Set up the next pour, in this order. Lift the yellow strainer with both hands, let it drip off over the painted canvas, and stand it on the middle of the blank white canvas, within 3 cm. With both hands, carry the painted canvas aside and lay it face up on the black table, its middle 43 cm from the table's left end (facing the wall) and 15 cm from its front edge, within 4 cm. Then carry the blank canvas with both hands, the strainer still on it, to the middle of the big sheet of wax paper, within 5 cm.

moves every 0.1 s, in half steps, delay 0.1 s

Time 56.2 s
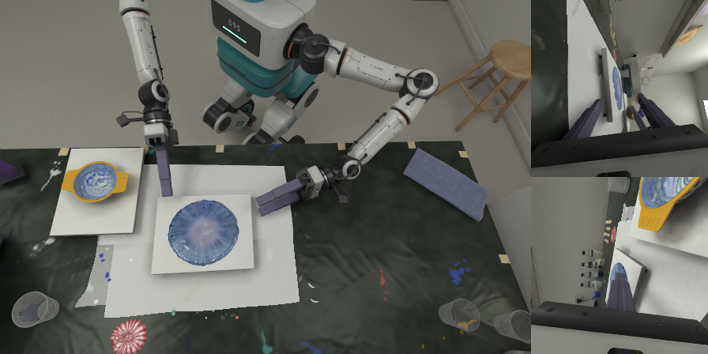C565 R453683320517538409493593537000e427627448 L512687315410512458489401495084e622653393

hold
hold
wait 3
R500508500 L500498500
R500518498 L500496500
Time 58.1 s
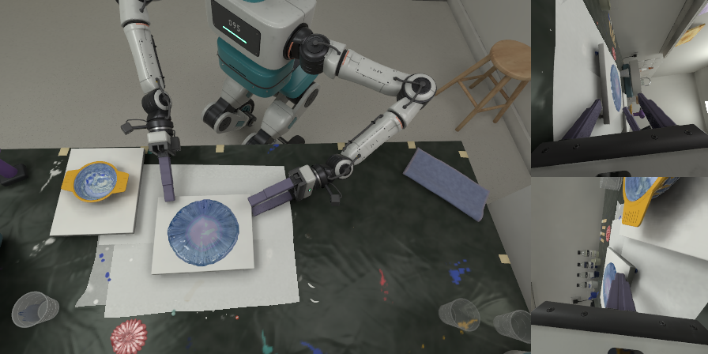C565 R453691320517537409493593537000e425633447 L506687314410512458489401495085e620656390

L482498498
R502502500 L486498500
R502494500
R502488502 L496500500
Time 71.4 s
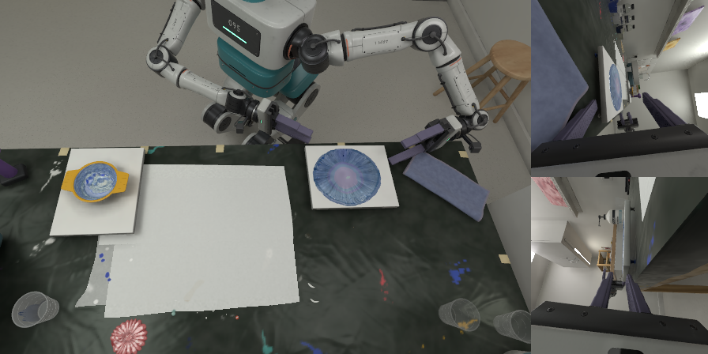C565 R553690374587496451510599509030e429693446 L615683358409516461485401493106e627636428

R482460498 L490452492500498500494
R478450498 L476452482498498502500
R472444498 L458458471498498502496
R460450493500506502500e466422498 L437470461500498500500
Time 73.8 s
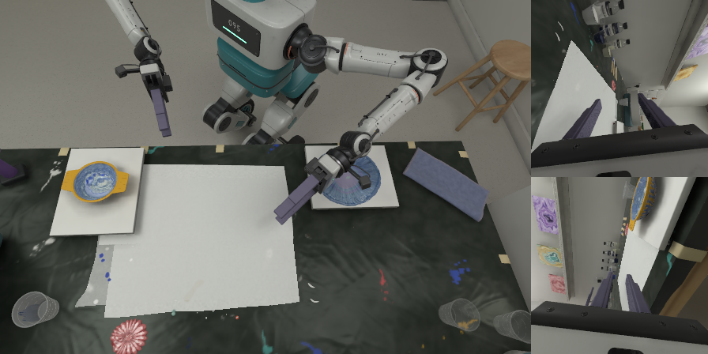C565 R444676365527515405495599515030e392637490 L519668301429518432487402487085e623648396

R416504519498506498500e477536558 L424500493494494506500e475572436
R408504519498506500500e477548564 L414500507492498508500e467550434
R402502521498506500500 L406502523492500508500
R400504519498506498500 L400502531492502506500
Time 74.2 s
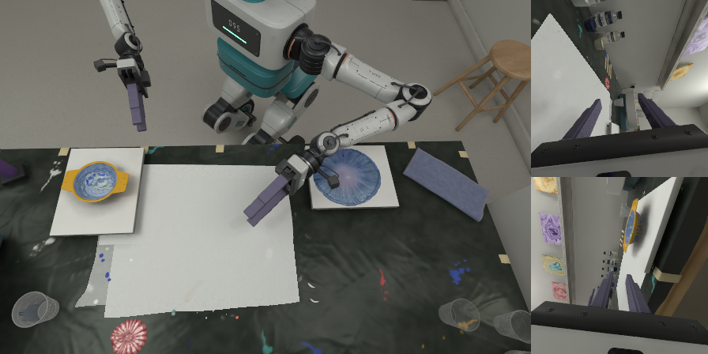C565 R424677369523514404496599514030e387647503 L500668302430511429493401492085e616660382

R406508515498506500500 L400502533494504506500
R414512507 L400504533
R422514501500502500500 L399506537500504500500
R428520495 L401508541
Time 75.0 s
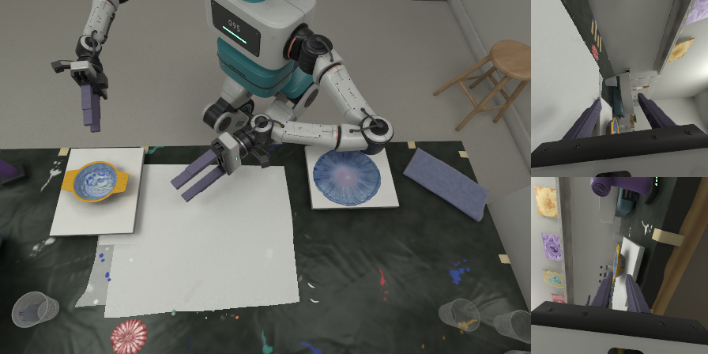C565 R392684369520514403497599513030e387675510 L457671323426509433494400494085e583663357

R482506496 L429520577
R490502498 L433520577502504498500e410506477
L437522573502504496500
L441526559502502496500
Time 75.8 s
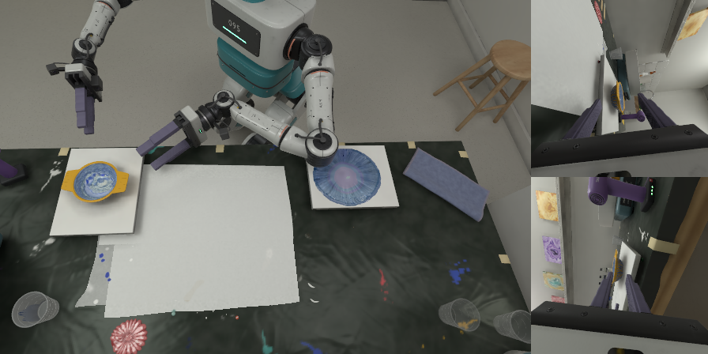C565 R390684369519513403497599513030e387677509 L435682345424513436491401491085e551669351

L490518500
L496510500
hold
hold
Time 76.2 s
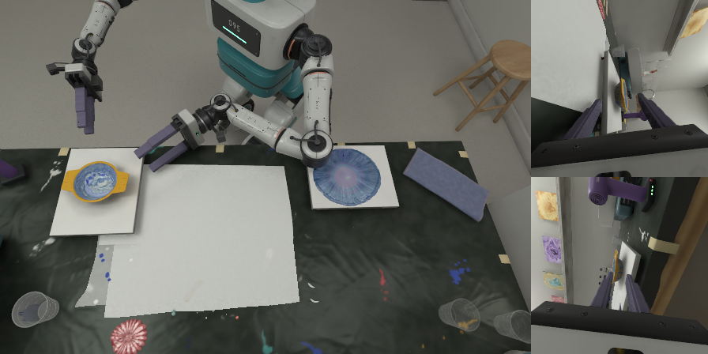C565 R390684369519513403497599513030e387677509 L434685345424513436491401491085e550671351

R500502498
R500510494
R502520490 L498500500
R502532484
R500538480500498500500 L496502500
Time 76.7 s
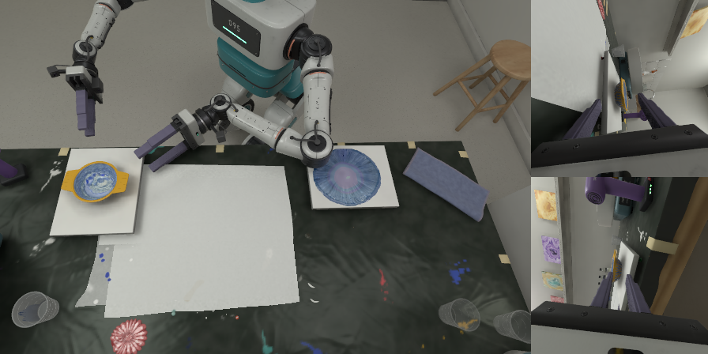C565 R390687367519513403497599513030e388680507 L433685345424513436491401491085e550671351

R500534478 L496504500
R500526478 L494504500500498500500
R500514478
R500508478 L496502502
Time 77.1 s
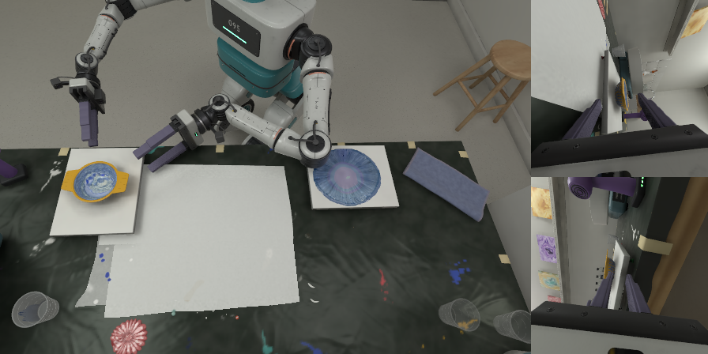C565 R390694363520513403497599513030e390685501 L432685345425513435491401491085e548671352

R502502476
R502500476 L498500500
R500500482 L498500498
R500498488
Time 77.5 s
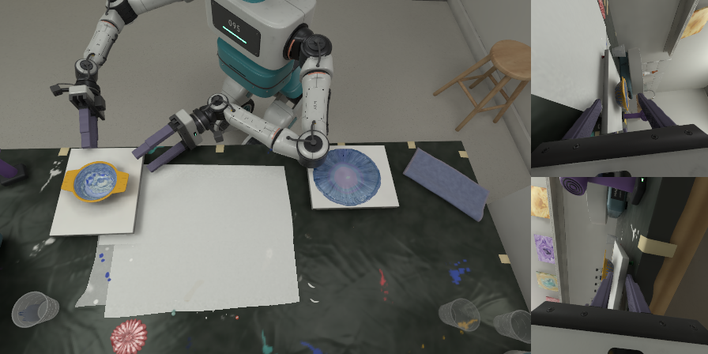C565 R391694358520513403497599513030e390685497 L432686345425513435491401491085e548672352

R498494494500500496500 L500500500
R498488498500500492500
R498478500500500490500
R498474500502500488500 L500500500
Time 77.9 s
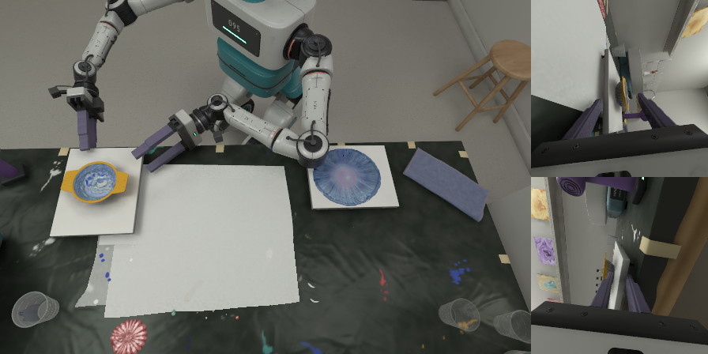C565 R390693356521512403501599513030e390684496 L432686345425513435491401491085e548672352

R498478500502500488500 L496500500
R496484500500500490500 L488500500
L482502500
L478502500
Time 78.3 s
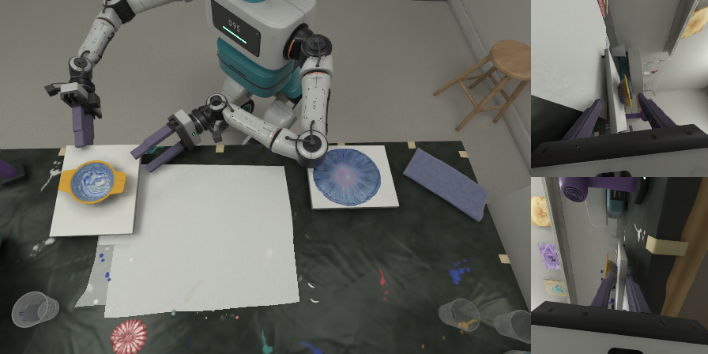C565 R390689356522512403509599514030e390682495 L430686345425513435491401491085e546672352

L476500498e478494502
L476500498
L480500500
L486502500
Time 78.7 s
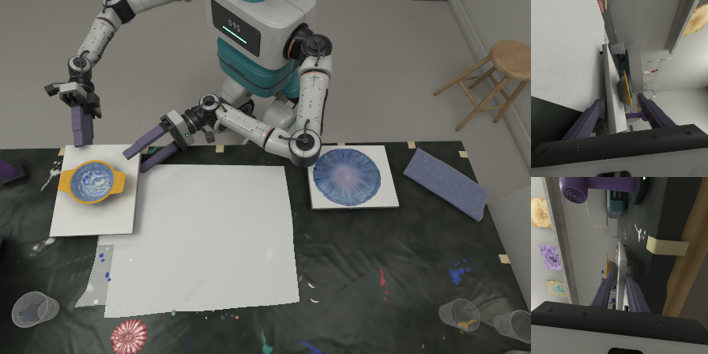C565 R390689356522512403509599514030e390682495 L425686344425513435491401491085e541671352

L492500500
hold
hold
hold
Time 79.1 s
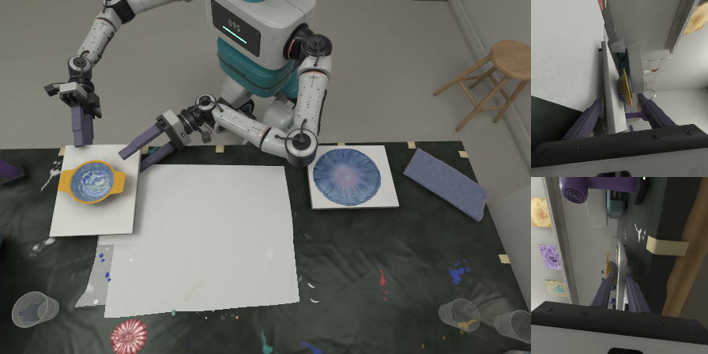C565 R390689356522512403509599514030e390682495 L424686344425513435491401491085e540671353

L500500500500500500460
L500500500500500500460
L500500500500500500460
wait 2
L500500500500500500460
L500500500500500500478
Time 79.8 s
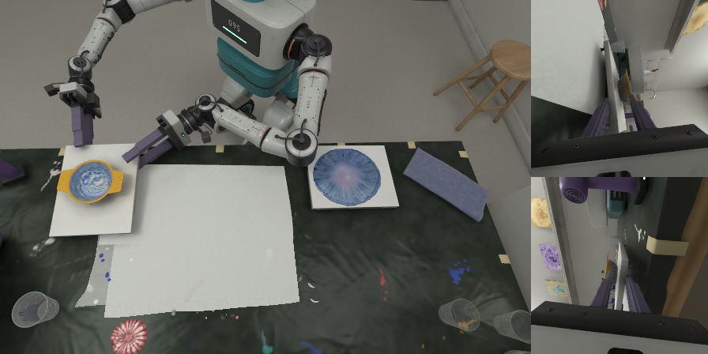C565 R390689356522511403509599514030e390682495 L424686344425513435491401491028e540671353

hold
R500500500500500500477 L500500500500500500476
hold
hold
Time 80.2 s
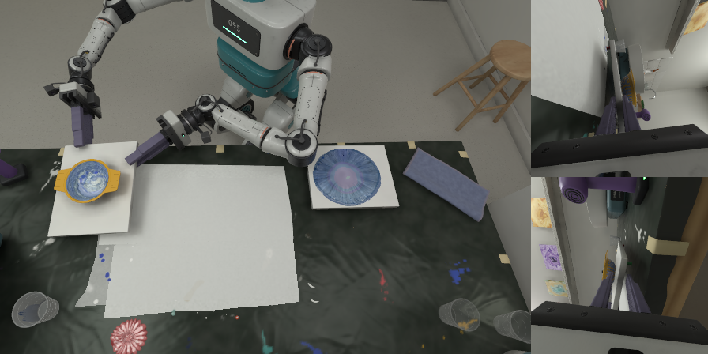C565 R390689356522511403509599514017e390682495 L424686344425513435490401491011e540672353

hold
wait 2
R500496500500500500496 L500498500
R500494500498502502500 L500496500496500500500
R500490502496502504500 L502492500494500502500
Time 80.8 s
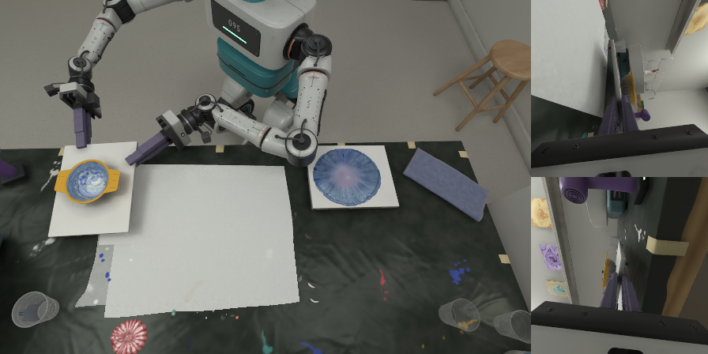C565 R390688356521511403508599513010e390682495 L424686344425513435491401491010e540671353

R500486502494500504500 L502490502494500504500
R500480500492500506500 L502486500492500506500
R500476500490502508500 L500484500492500508500
R500476500488502508500 L500486500492500508500
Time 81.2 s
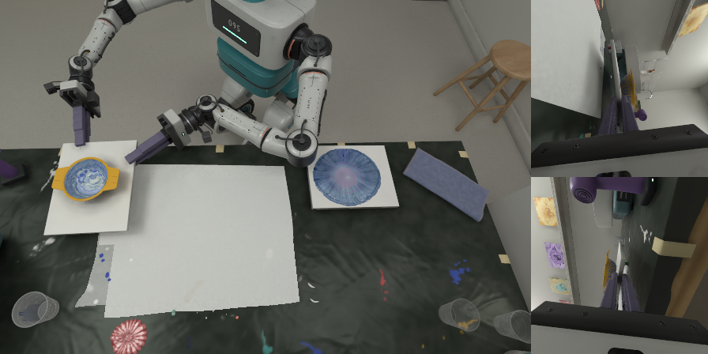C565 R390684356521506402504600507010e390684496 L424683344424506435496400495010e541673353

R498478500490500506500 L500486502492500506500
R500482500492500504500 L500490500494498504500
R500488500492502502500 L500492500496500502500
R500492498
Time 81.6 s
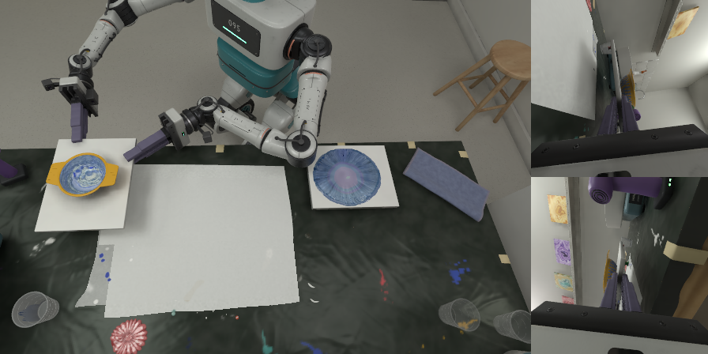C565 R390681357521502402500600502010e391686496 L424681345424500435500400499010e541673353

L502498500
R500496500
hold
hold
R506498494 L508502496
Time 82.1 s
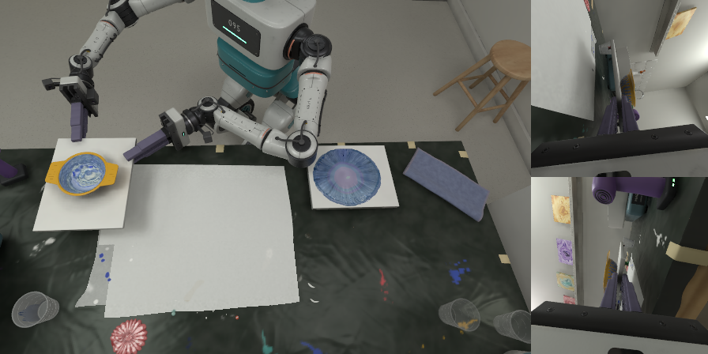C565 R390681356520501402500600501010e391686496 L424680344424500435500400500010e541673353

R516498488 L518502488
R532496478 L532502478
R544496471 L544500473e550488495
R557496463 L556500465e566484495
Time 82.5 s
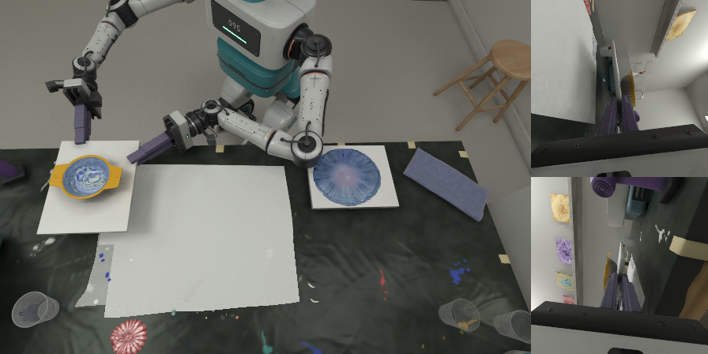C565 R395681353520501402500600501010e391685493 L429680341424500435501400500010e549672352

R563496457498502500500 L565500459e578486499
R567496455 L569502457e582490505
R565496455498502500500 L567500457e580488509
R565498457498504498500 L567500459e578490515
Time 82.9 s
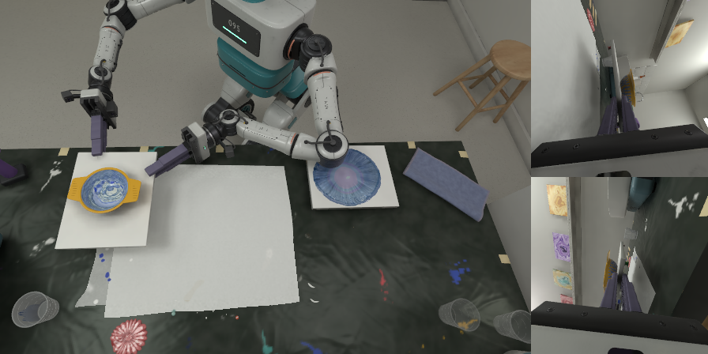C565 R409680344520501402499600501010e392681484 L443680331424500435501400500010e568670353

R567498457 L569502459e580488519
R571498461 L573502463e578488525
R572500465 L574504469e578488529
R576498471 L580502475e576484535
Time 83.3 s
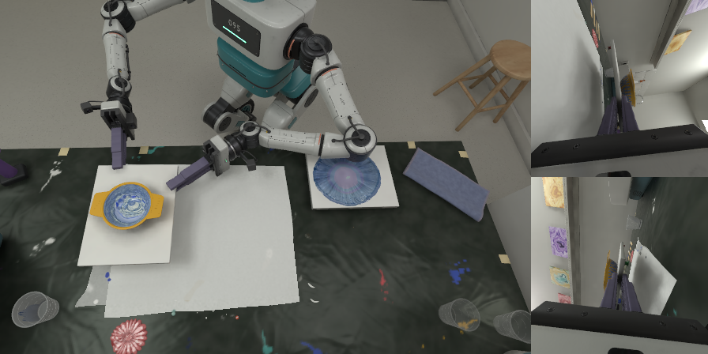C565 R425680335519500402500600500010e396674473 L458680322424500436501400500010e586667358

R580502477 L582506479
R582500479 L584504483
R582502481 L584506485
R574506485500502498500e531476456 L576508487500498498500
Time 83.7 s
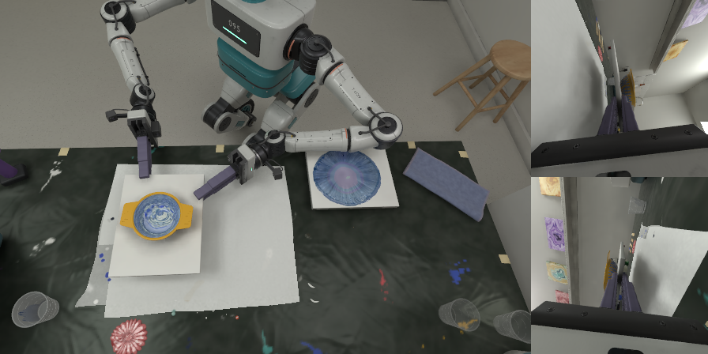C565 R445681329519500402500600500010e401669463 L479681317424500435501400500010e603664369

R562508487502502496500e529478462 L564510489502498496500
R542512489508502496500e520476474 L546510493504498492500
R524516492514502494500 L528512494504498490500
R510518496516502492500 L512512498504500490500
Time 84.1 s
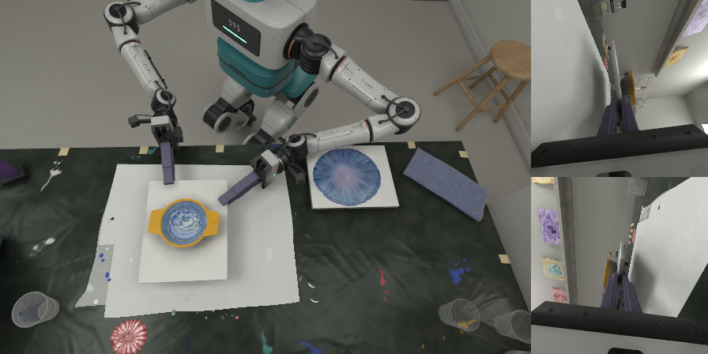C565 R455684327519504402502600505010e406663456 L489683315424504435498400496010e611661377

R502520498520502492500 L504512500504500488500
R498520500520500492500 L498510500502500488500
R498518500518500494507 L498508500500502490500
R500514500514500496500 L500504498498502492500
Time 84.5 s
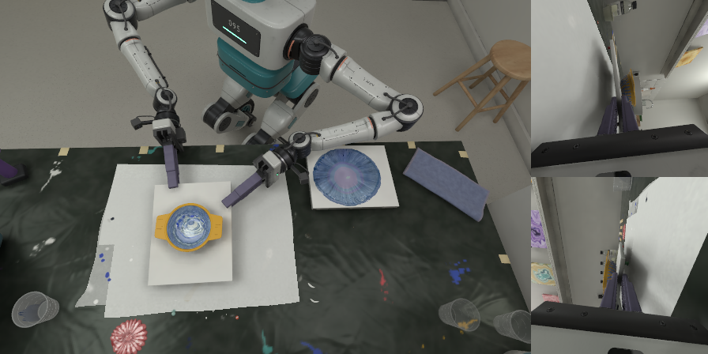C565 R456688327520514403508598516010e407658455 L490686315425514435491401489010e612661377

R500510500512498498520 L500500500496502494500
hold
R502504502504500500500
hold
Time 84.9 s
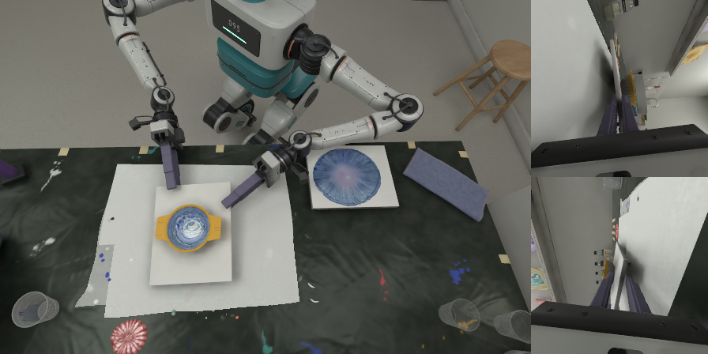C565 R456689327520520404510597522030e407654455 L490686315425516436488401490010e612661377

R500500502
R498500512
R498498526
R495496540 L500498500
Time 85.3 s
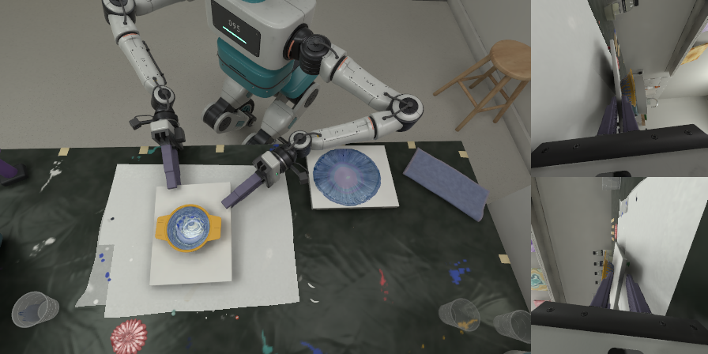C565 R455689329520520404510597522030e406653457 L490686315425516436488401490010e612661377

R495496546 L500498500500500502540
R496498530 L500498500500500502540
L500498500500500500540
R500500500 L500498498498500500540
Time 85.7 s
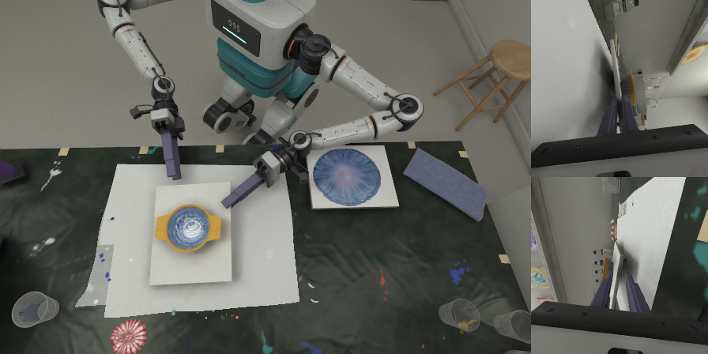C565 R455689336520520404509597522030e402652461 L490686315425516436488401489010e612661377

L500500500498500500540
L500502500500500500540
L500500500500500502540
L500498500500500502540
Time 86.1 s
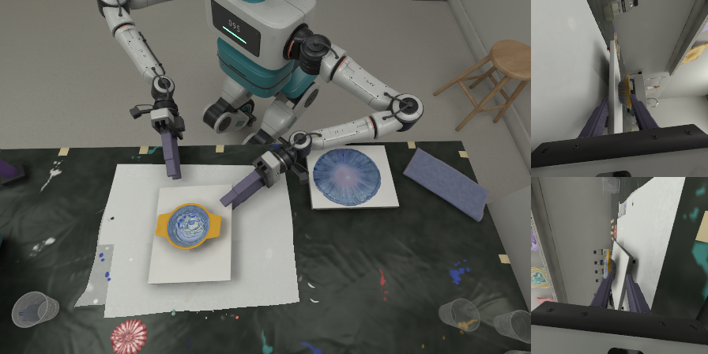C565 R455688336520520404509597522030e402652461 L490686315425516436488401490050e612661377

L500500500500500500536
hold
hold
hold
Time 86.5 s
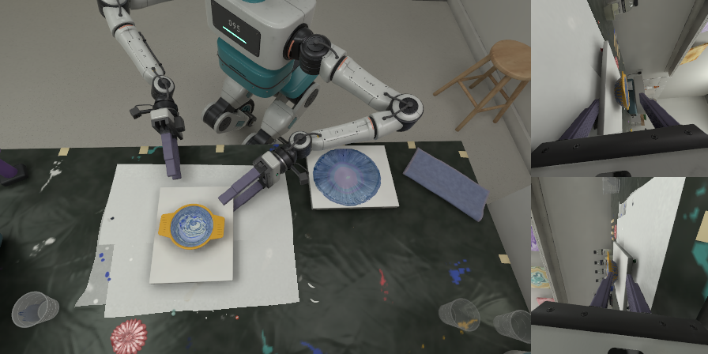C565 R455688336520520404509597522030e402652461 L490686315425515436488401490092e612661377

hold
R500494500500500500477 L500498500
R500488500500500500470
R498482496502500502500 L500496500
R498482492504500504500
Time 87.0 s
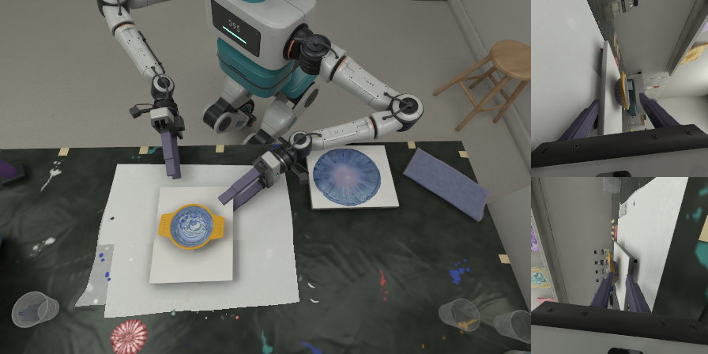C565 R455687336520520404509597522030e403649461 L490686315425516436488401490092e612661377

R498490484508498508500
R498500476512498512500
R494510470514500514500
R494518468514500516500
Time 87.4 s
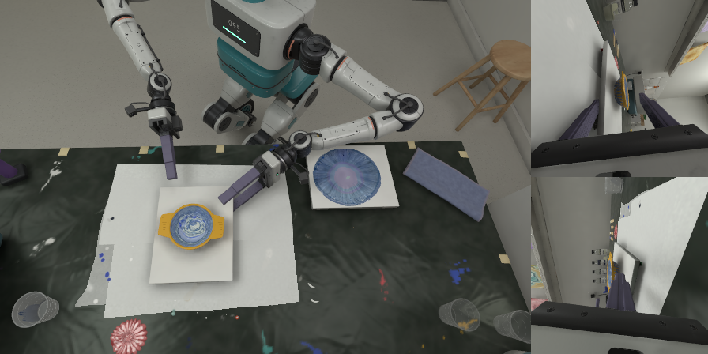C565 R454686331519530406501595530000e410639457 L490686315425515436488401490092e612661377

R494522474512500514500
R496520482510500510500
R496516490
R498512496502500502500
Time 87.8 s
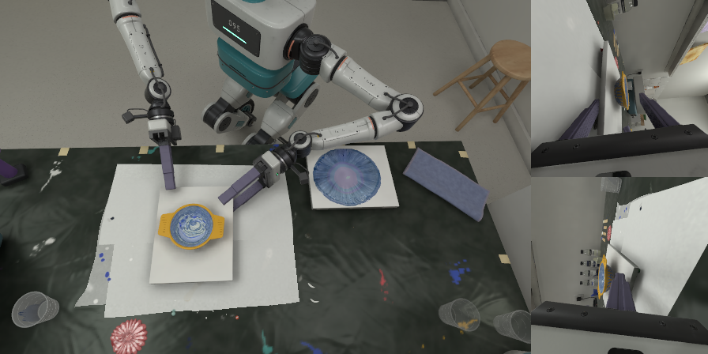C565 R453690327517537409494593537000e417634452 L490686315425515436488401490092e612661377

R500510498
R502506500
R500504500 L506500500
L512500502
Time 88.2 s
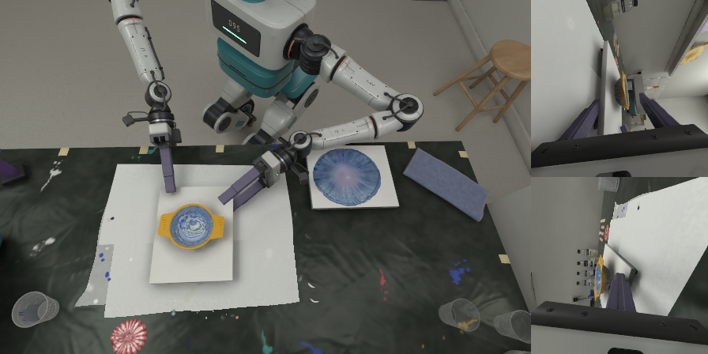C565 R453691326517538409493593537000e417635451 L490686315425516436488401490092e612661378

L518500502
L522500502
L524500502
L524500500
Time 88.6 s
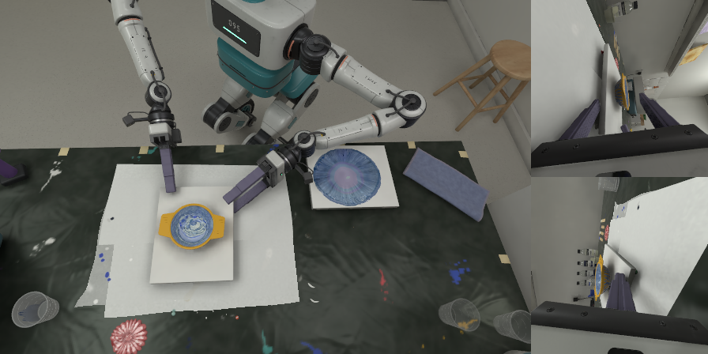C565 R453691326517537409493593537000e417635452 L494686315425515436488401490092e615660382

L518500500
L512500500
L506500500
hold
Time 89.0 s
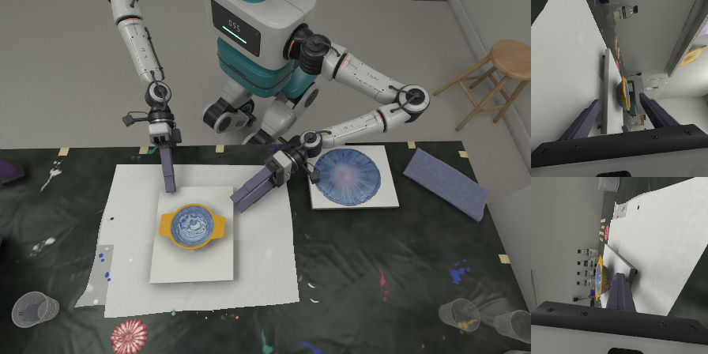C565 R453691326517537409493593537000e417635452 L498686315425515436488401490092e617659384

L500502500
hold
hold
L500500500
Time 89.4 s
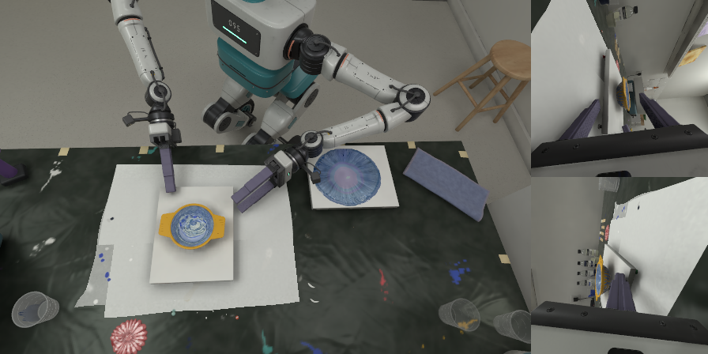C565 R453691326517537409493593537000e417635452 L498686315425515436488401490092e617659384

R500500500 L500498500
R500490500 L500492500
R500482502 L502484500
R500482504 L504472500
R500484510500500500519 L508462500
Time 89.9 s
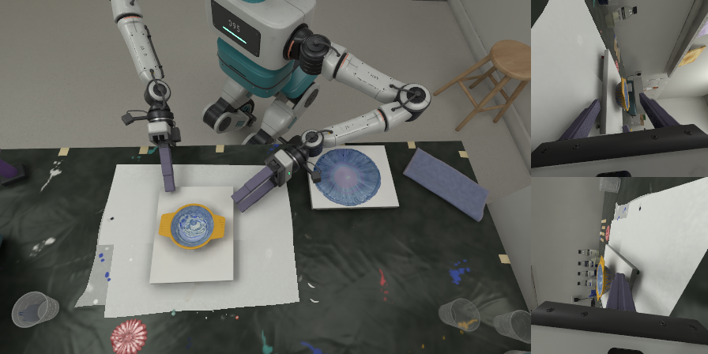C565 R453689326517537409493593537000e418632452 L498683315425516436488401490092e618658385

R500478518 L508454500
R498468526500500500539 L508446500
R498462536 L512444500
R497456544500500500540 L516446500
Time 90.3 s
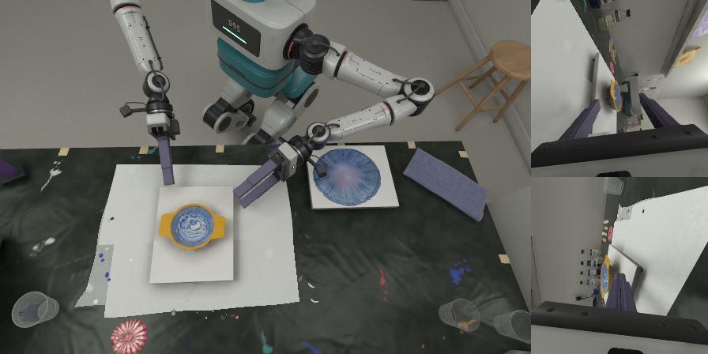C565 R452682332517538409493593537032e417625457 L500671315425516436488401490092e620653389

R497454548500500500528 L522448502
R497456546 L528450502e514470534
R497460542 L534456502e513466540
R500466536 L534464500
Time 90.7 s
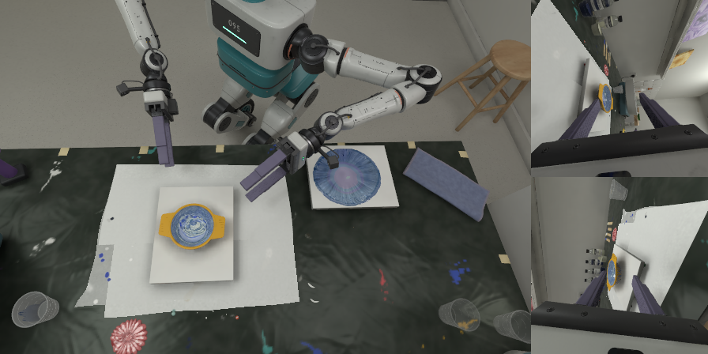C565 R452674341517537409493593537060e415616467 L505662316425516436488401490092e623646396

R500478526 L526476500
R500486514 L516486500
hold
hold
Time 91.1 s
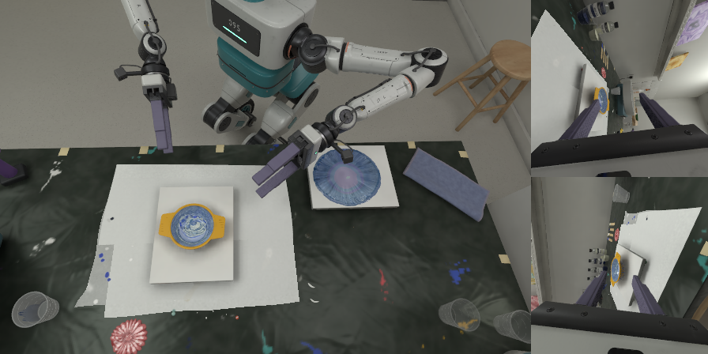C565 R452669346517537409493593537060e415612471 L510657316425516436488401490092e623641401

L500500500
hold
hold
hold
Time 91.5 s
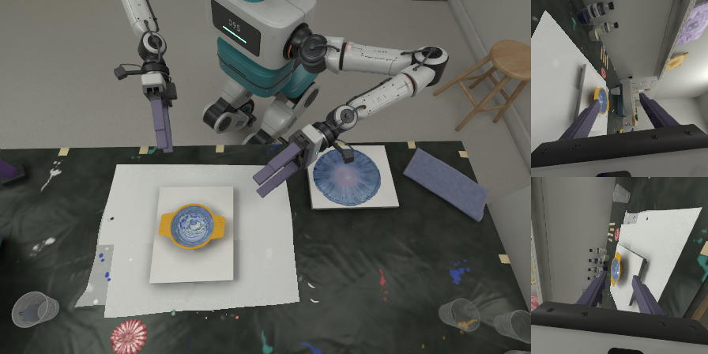C565 R452669346517538409493593537060e416612471 L510657316425516436488401490092e623641401

hold
hold
hold
hold
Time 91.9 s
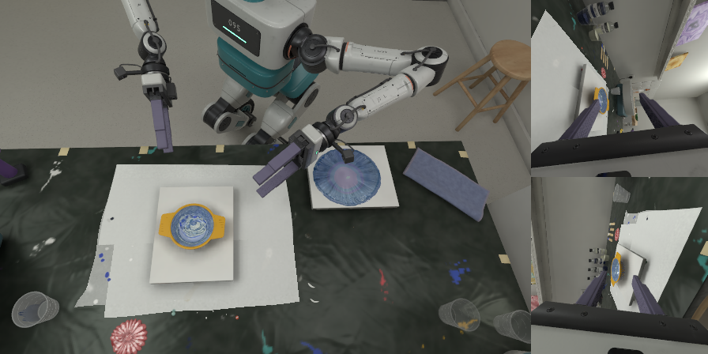C565 R452669346517538409493593537060e416612471 L510657316425516436488401490092e623641401

done
